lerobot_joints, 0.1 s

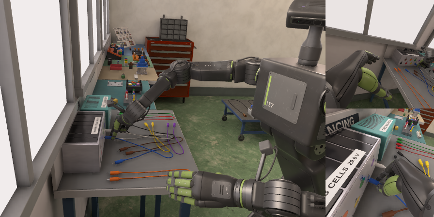R joints 84 39 -110 69 -129 82 -24, 608 -416 42, 43 -12 -89, -26 -97 1, 0, tips 7 38 124, 16 58 127, 6 44 69, -10 41 61, -21 40 56. L joints 32 50 -26 99 101 -43 14, 525 162 191, -2 -85 -53, -96 17 -24, 96, tips 15 12 123, 21 -106 124, 4 -106 125, -13 -107 122, -28 -104 102. Torso joints 455. Base. Camera 833 654 602, -37 -86 -36, -92 38 6
{"right_j1.pos": 83.5, "right_j2.pos": 39.1, "right_j3.pos": -109.8, "right_j4.pos": 68.9, "right_j5.pos": -129.4, "right_j6.pos": 82.4, "right_j7.pos": -23.7, "right_grip.pos": 0, "right_thumb_x.pos": 7.3, "right_thumb_y.pos": 37.7, "right_thumb_z.pos": 123.6, "right_index_x.pos": 16.2, "right_index_y.pos": 57.6, "right_index_z.pos": 127.0, "right_middle_x.pos": 6.2, "right_middle_y.pos": 43.8, "right_middle_z.pos": 68.7, "right_ring_x.pos": -9.9, "right_ring_y.pos": 41.0, "right_ring_z.pos": 61.4, "right_little_x.pos": -21.3, "right_little_y.pos": 39.7, "right_little_z.pos": 55.6, "left_j1.pos": 31.5, "left_j2.pos": 49.5, "left_j3.pos": -26.2, "left_j4.pos": 98.8, "left_j5.pos": 101.3, "left_j6.pos": -43.1, "left_j7.pos": 14.0, "left_grip.pos": 100, "left_thumb_x.pos": 15.0, "left_thumb_y.pos": 12.0, "left_thumb_z.pos": 123.1, "left_index_x.pos": 21.1, "left_index_y.pos": -105.7, "left_index_z.pos": 124.2, "left_middle_x.pos": 4.0, "left_middle_y.pos": -106.2, "left_middle_z.pos": 125.3, "left_ring_x.pos": -12.6, "left_ring_y.pos": -106.9, "left_ring_z.pos": 121.5, "left_little_x.pos": -28.2, "left_little_y.pos": -104.4, "left_little_z.pos": 102.2, "t1.pos": 454.8, "forward.pos": 0.0, "left.pos": 0.0, "turn_left.pos": 0.0}

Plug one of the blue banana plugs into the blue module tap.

{"right_j1.pos": 83.5, "right_j2.pos": 39.8, "right_j3.pos": -109.9, "right_j4.pos": 70.7, "right_j5.pos": -130.0, "right_j6.pos": 82.5, "right_j7.pos": -22.5, "right_grip.pos": 0, "right_thumb_x.pos": 7.2, "right_thumb_y.pos": 35.7, "right_thumb_z.pos": 123.6, "right_index_x.pos": 16.2, "right_index_y.pos": 59.6, "right_index_z.pos": 127.0, "right_middle_x.pos": 6.2, "right_middle_y.pos": 43.8, "right_middle_z.pos": 70.3, "right_ring_x.pos": -9.9, "right_ring_y.pos": 41.0, "right_ring_z.pos": 62.4, "right_little_x.pos": -21.1, "right_little_y.pos": 39.7, "right_little_z.pos": 57.1, "left_j1.pos": 31.5, "left_j2.pos": 49.5, "left_j3.pos": -26.2, "left_j4.pos": 98.8, "left_j5.pos": 101.3, "left_j6.pos": -43.2, "left_j7.pos": 14.0, "left_grip.pos": 100, "left_thumb_x.pos": 15.0, "left_thumb_y.pos": 11.9, "left_thumb_z.pos": 123.1, "left_index_x.pos": 21.1, "left_index_y.pos": -105.6, "left_index_z.pos": 124.2, "left_middle_x.pos": 4.0, "left_middle_y.pos": -106.2, "left_middle_z.pos": 125.3, "left_ring_x.pos": -12.6, "left_ring_y.pos": -106.9, "left_ring_z.pos": 121.5, "left_little_x.pos": -28.2, "left_little_y.pos": -104.3, "left_little_z.pos": 102.2, "t1.pos": 454.7, "forward.pos": 0.1, "left.pos": 0.0, "turn_left.pos": 0.0}
